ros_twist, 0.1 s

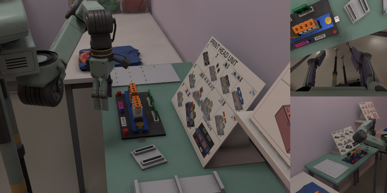R 406 -102 153, 0 0 -100, -55 -84 0, 75. Base. Camera 182 -994 644, 33 82 -47, 93 -38 -1

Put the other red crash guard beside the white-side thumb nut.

twist: {linear: {x: 0.000, y: 0.000, z: 0.000}, angular: {x: 0.00, y: 0.00, z: 0.00}}
gripper: {position: 0.075}
cmd_vel: {linear: {x: 0.000, y: 0.000}, angular: {z: 0.00}}
